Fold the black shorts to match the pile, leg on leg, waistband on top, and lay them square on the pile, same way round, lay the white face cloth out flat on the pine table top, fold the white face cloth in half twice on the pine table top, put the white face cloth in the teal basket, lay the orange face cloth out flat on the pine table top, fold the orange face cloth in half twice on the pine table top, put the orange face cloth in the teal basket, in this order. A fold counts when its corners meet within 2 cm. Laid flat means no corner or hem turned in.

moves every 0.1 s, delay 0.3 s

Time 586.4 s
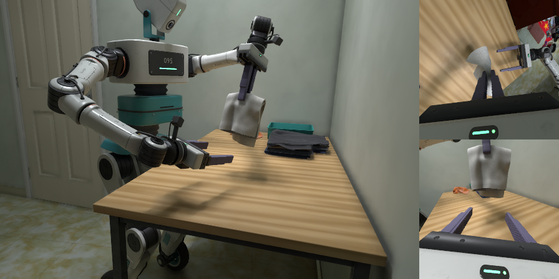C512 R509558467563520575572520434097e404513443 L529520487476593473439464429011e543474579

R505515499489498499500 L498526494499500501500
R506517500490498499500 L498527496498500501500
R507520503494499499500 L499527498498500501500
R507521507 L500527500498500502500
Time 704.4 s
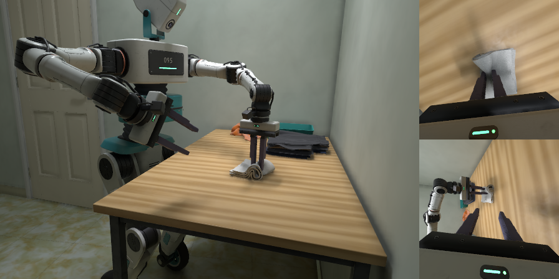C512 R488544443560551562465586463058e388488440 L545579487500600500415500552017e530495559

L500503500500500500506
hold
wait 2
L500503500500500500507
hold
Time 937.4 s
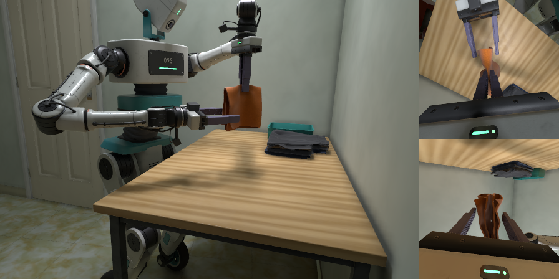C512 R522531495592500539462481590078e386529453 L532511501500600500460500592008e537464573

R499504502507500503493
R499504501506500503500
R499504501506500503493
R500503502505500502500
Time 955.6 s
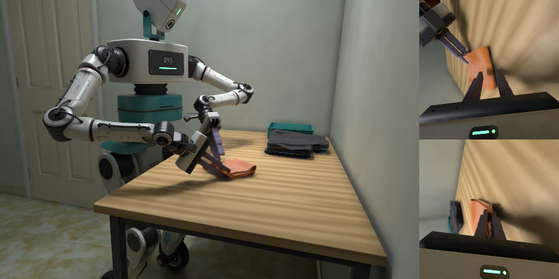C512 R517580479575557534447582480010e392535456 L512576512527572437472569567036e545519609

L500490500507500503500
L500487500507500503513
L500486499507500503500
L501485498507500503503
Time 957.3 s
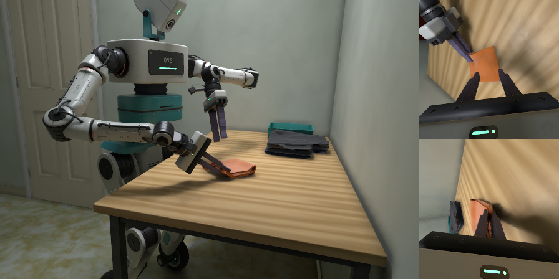C512 R517580479575557534447582480010e392535456 L512558511516591463464540584056e549501595

R502497501500500501530
R501499501
R500501500
R500500501
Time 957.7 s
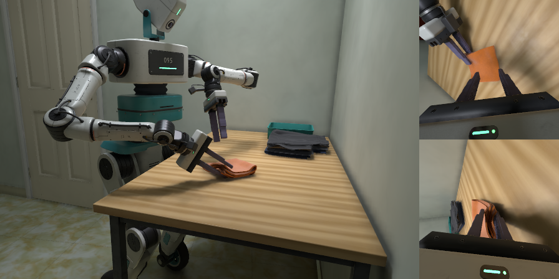C512 R519578479576556534448583479038e392535456 L512558511516591463464541584056e549501595

R501498501
hold
R501498500
R498499499
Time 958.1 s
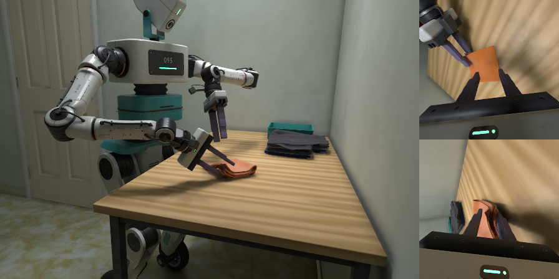C512 R519577479575557533446582479040e393535455 L512558511516591463464540584056e549501595

R495499497
R491500495
R489500493500500501500
R488500492499500501500
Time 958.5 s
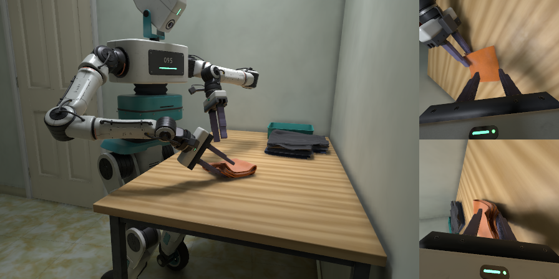C512 R518577479574558534446582479040e393534455 L513558511516591463464541584056e549501595

R488499493499500501500
R488499493
R488499493500500501503
R489498493499500503500
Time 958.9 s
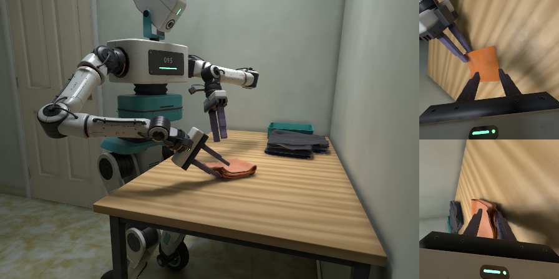C512 R514577476574559533445581479040e389532454 L513558511516591463464541584056e549501595

R491497494498500504508
R493494496498500504500
R494491496498500505511
R496488497498500505500
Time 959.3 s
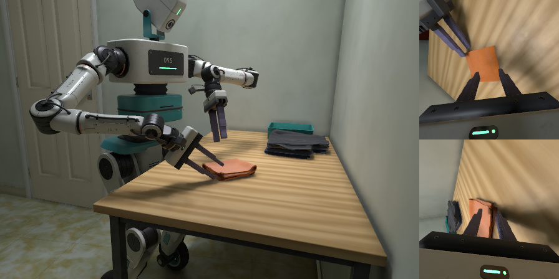C512 R509576473572561532443579478040e385529453 L512558511516591463464541584056e549501595

R497488498498500504504
R498487498498499504500
R498487498498500504503
R499487499499500503500
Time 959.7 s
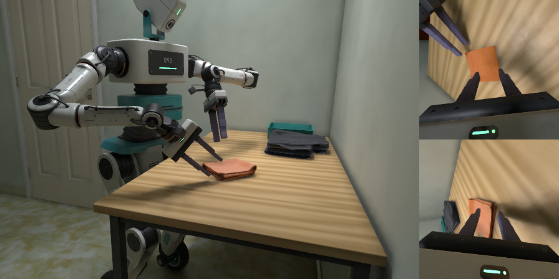C512 R506572472568567530438574476056e385525451 L513558511516591463464541584056e549501595

R499488499499500503500
R499489499499500503500
R500492500499500502500
R500496500
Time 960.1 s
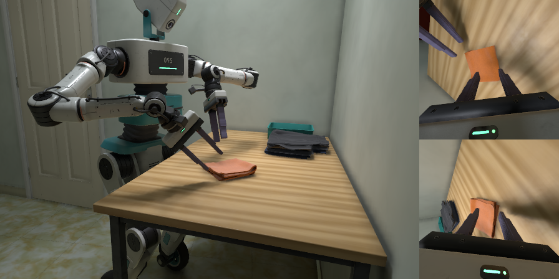C512 R506566471564571529434570474058e387523449 L512558511516591463464541584056e549501595

hold
R500500500
hold
hold
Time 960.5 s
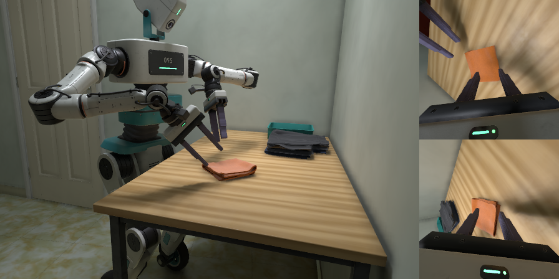C512 R505563471562573528432568473058e389521448 L512558511516591463464541584056e549501595

R501500498499500502500
R503500496498499504490
R505500494497498506500
R506501493496498508480
R507501492494498510500
R508501492493498512489
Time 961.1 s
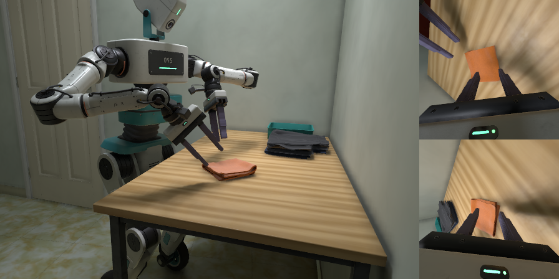C512 R506563470560575527430566472058e391521447 L512558511516591463464541584056e549501595

R509501493493498512500
R509501495494498512489
R508502496493498512500
R508502497493498512493
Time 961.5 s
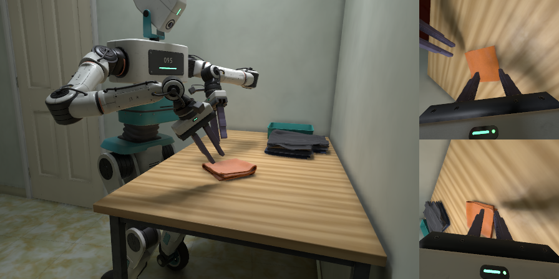C512 R509563467547585523423553465027e403521446 L512558511516591463464541584056e549501595

R508503498493498512500
R508505500493499512500
R508510502493499513500
R508514505493499512491
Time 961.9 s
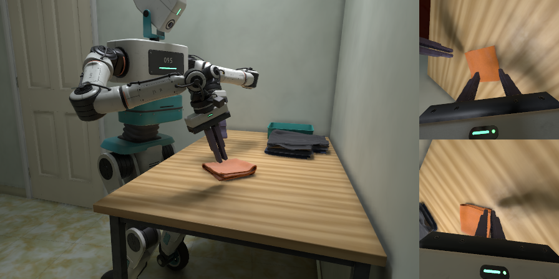C512 R513564465530594515416534458009e419518447 L512558511516591463464541584056e549501595

R507515506494499511500
R506515507495500509500
R505512506496500506500
R503508504497499504500
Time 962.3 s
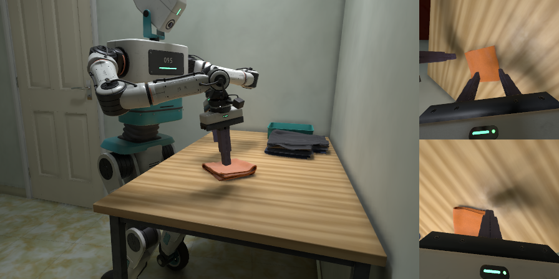C512 R516568466511599506412513454000e435515451 L513558511516591463464541584056e549501595

R501504502498500502500
hold
R500500500
hold
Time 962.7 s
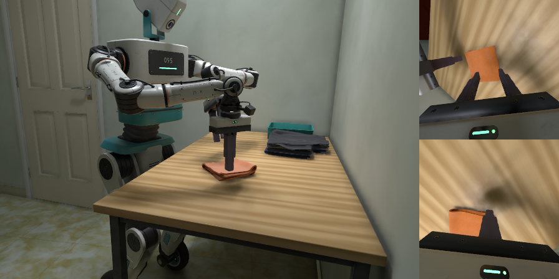C512 R518573468500600501412501453000e444514456 L513558511516591463464541584056e549501595

R500501500
R500504500
R500508500
R500510500
R500511501
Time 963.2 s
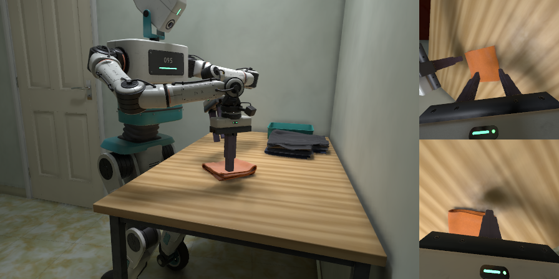C512 R518574468500600500412500453000e445514457 L512558511516591463464541584056e549501595

R500510500
R501509500
R501508500
R500506500
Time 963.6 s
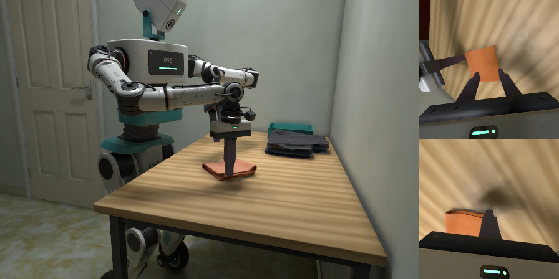C512 R518578468500600500412500453000e444516457 L512558511516591463464541584056e549501595

R499504500
R500503500
R500503500
hold
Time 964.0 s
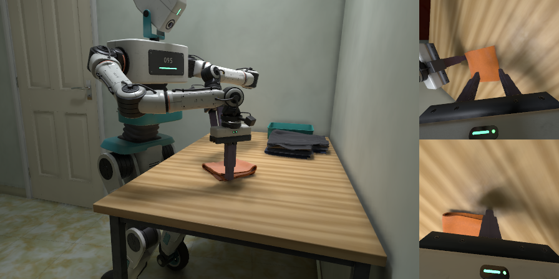C512 R518581468500600500412500453000e444517458 L513558511516591463464541584056e549501595

hold
R499501499
R498501499
R497502499
R497502499
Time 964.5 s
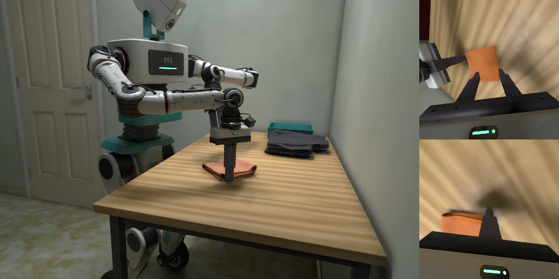C512 R518582469500600500412500453000e444518458 L512558511516591463464541584056e549501595

R497501499
hold
R498502499
R498502499
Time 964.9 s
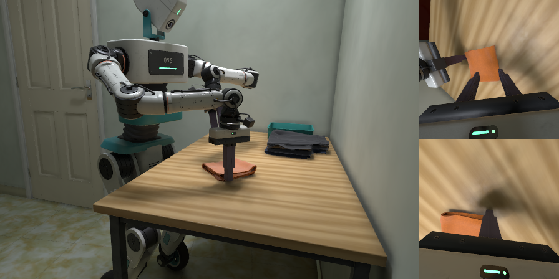C512 R518582468500600500412500453000e443518458 L512558511516591463464541584056e549501595

R498501499
hold
hold
R499498499
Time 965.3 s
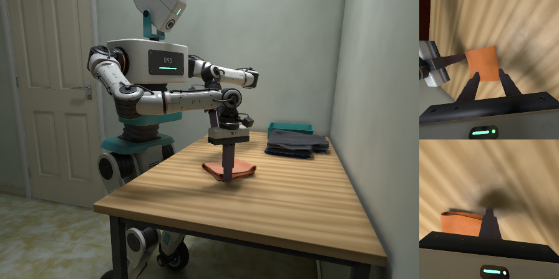C512 R517582468500600500412500453000e443518457 L512558511516591463464541584056e549501595

R499494499
R500490499
R500488499500502500510
R500489499500505500507
R499492500500508500510
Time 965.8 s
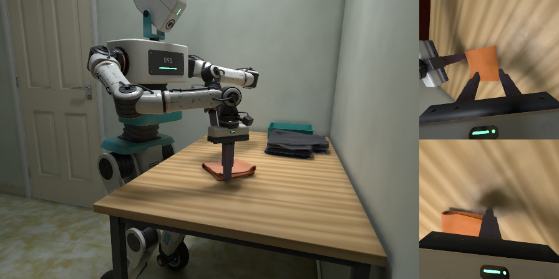C512 R517580468500600500412500453000e442517457 L512558511516591463464541584056e549501595

R499494500500510500500
R498494500500510500503
R498495500500510500500
R497496500500510500504
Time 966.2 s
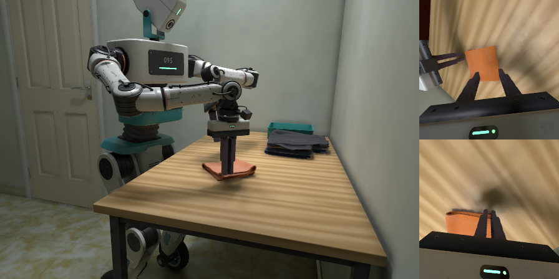C512 R516576468500600500408500461010e443516456 L512558511516591463464541584056e549501595

R497496500500510500500
R496497500500510500505
R496498501500510500500
R496498501500510500500
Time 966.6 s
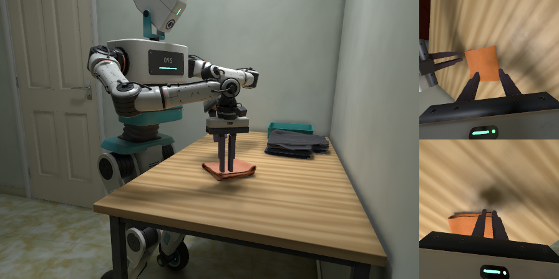C512 R515574468500600500403500476017e442516456 L513558511516591463464541584056e549501595

R496499500500508501500
R497500500500506501500
hold
R499500501500500500503
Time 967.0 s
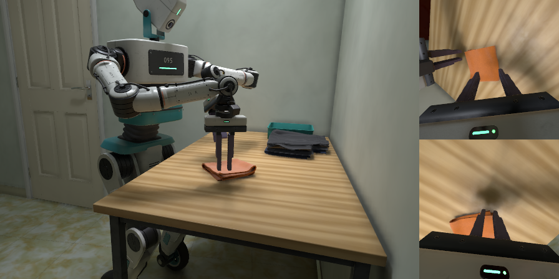C512 R514573468500600500400500491022e440517455 L512558511516591463464541584056e549501595

hold
R500500500
hold
hold
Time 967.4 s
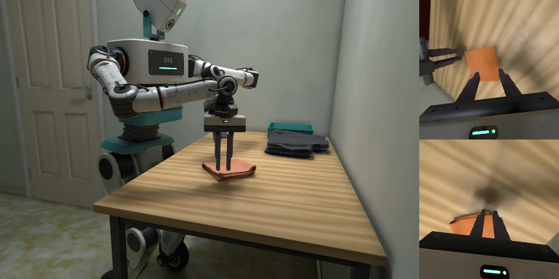C512 R513573468500600500400500494022e440517455 L513558511516591463464541584056e549501595

hold
R499503499501500496500
R498507499501500492500
R497510499501501491500 L500500500
R498510500501500491500
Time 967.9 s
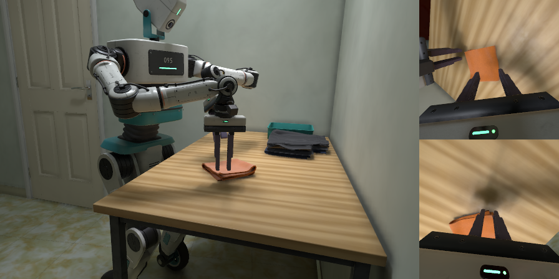C512 R513573468500600500400500494025e440517455 L513558511516591463464541584056e549501595

R499510500
R500510500500500498500
R502509500
R502508500
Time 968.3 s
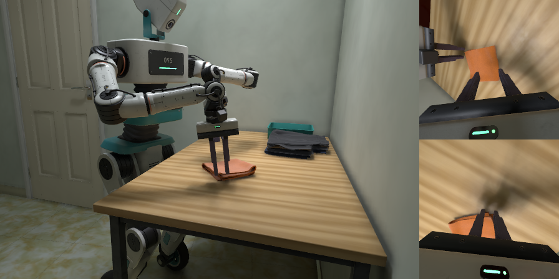C512 R512577468513599501401513494025e431521452 L513558511516591463464541584056e549501595

R502507500
R501506500
R501504500
R500503500500500500497
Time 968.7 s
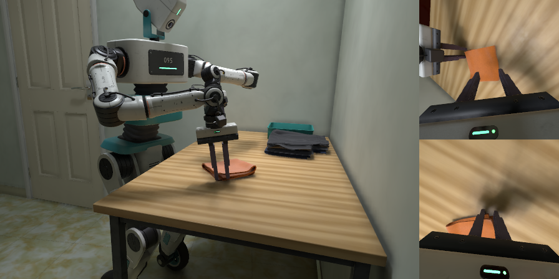C512 R513581468514599501401514494025e430523453 L513558511516591463464541584056e549501595

R500502500
R500502500
hold
R500501500500500500497
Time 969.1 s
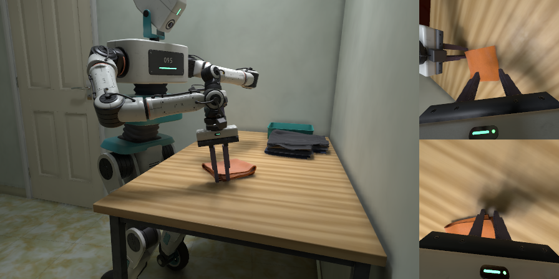C512 R513582468514599501401514494025e430524453 L513558511516591463464541584056e549501595

hold
R499501500500500500497
hold
hold
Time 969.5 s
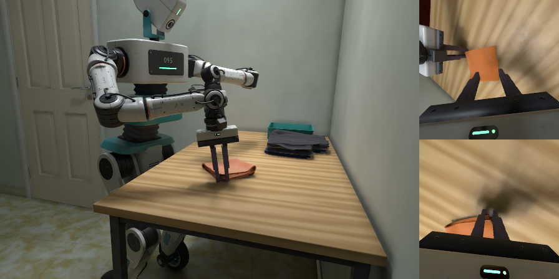C512 R513582468514599501401514494020e430524453 L513558511516591463464541584056e549501595

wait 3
R500500500
R500497500
R499495500e501494497
R499492500
R499489499
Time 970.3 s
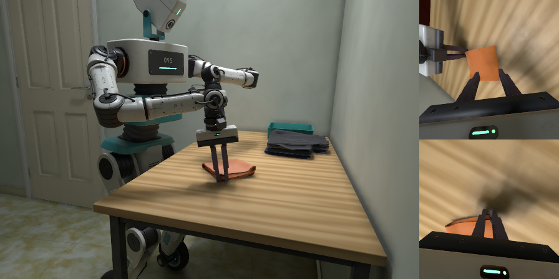C512 R513582468514599501401515494017e430524453 L513558511516591463464541584056e549501595

R498488499500500501513
R498486500
R498485501500500500529
R499484500
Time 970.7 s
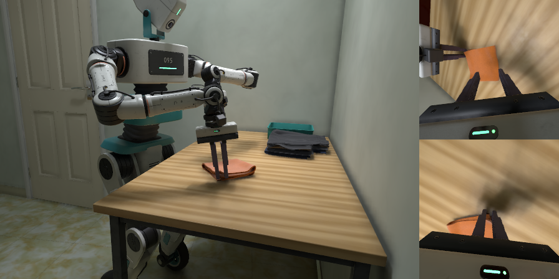C512 R513579468514599501401514494017e430521452 L513558511516591463464541584056e549501595

R499485499500500500526
R500488500
R500492500
R500496500
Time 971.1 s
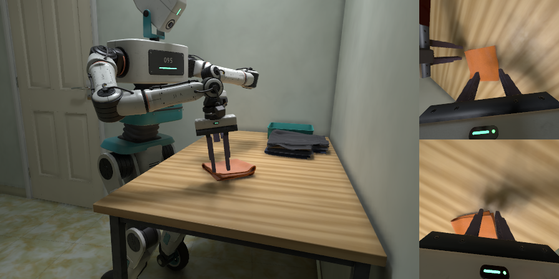C512 R512573468514599501401514495045e430519451 L513558511516591463464541584056e549501595

hold
hold
R499498499 L500500500500497501500
R498496497500500499503 L500500499500495502503
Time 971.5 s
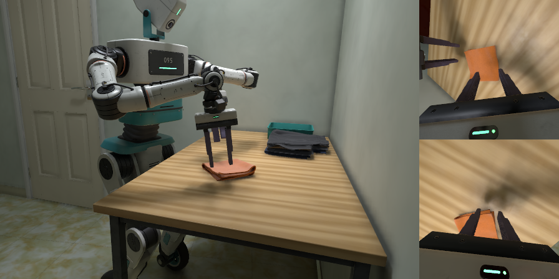C512 R512569468514599501401514494050e431518450 L513558511516591463464541584056e549501595

R496494495500501498500 L501499498500492503500
R494492493500501498505 L501499498500489504504
R492490491500501497500 L500499498500486505500
R491489490500501497503 L500499497500484506506e498502493
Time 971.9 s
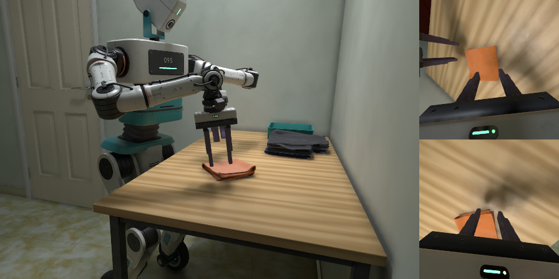C512 R511568467514599501401514494050e430517450 L513558511516592463460540583056e548501594

R491489490500501497500 L500499497499483507500
R492488490500501497503 L501499497499483507500
R491489490500501497500 L501499497500483506500
R491489489500501496503 L500499496500483506504
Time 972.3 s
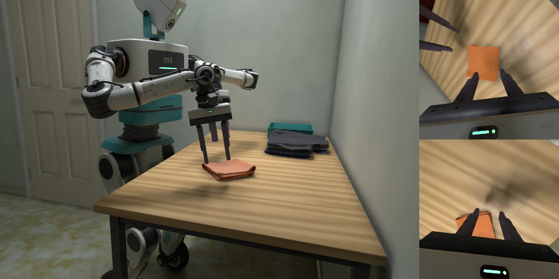C512 R508564463519598500402519496058e424516447 L513557509516593466442536573062e548502592

R491490490500501497500 L500499497500483507500
R491490490500501497503 L501500497500483507500
R492491490500501497500 L501500497500483506500
R491492490500501497503 L500499497499484506504
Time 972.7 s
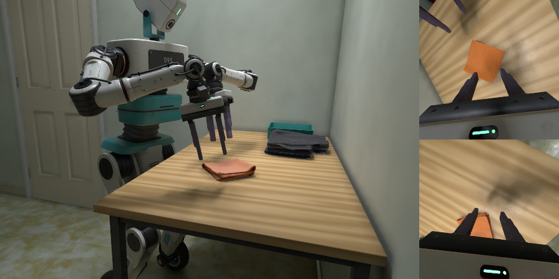C512 R504559459524597500403524497064e417515445 L513557508515594470421530554066e546504589

R491492490501501497500 L500499497499484506500
R491492490500501497500 L501500497500483506500e498501495
R492493489500501496500 L501501496500483506500
R491494490500501497505 L501500496500483505505
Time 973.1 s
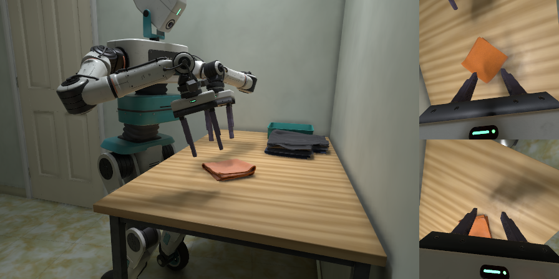C512 R500555455529596499404529499070e410513443 L513557507513595473408521532070e545506587

R491493490500501497500 L500500497501482504500
R491493489500501497500 L501500497501482504500
R490494489500501497500 L501500496500483504500
R491494489500501497504 L501500496500483504505
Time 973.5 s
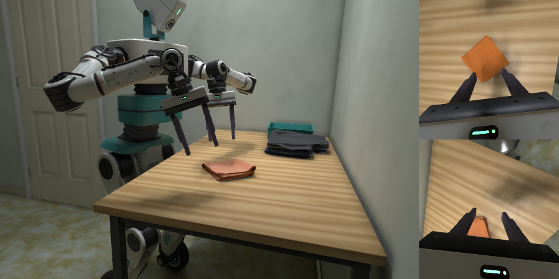C512 R496552450534594499406534500075e403511442 L514557505511597476401513507075e544507585

R491494489500501497500 L501501497501482504500
R491494489500501497503 L500501497501482504500
R490495489500501497500 L500501496500483504500
R491495489500501497500 L501500496500483504504
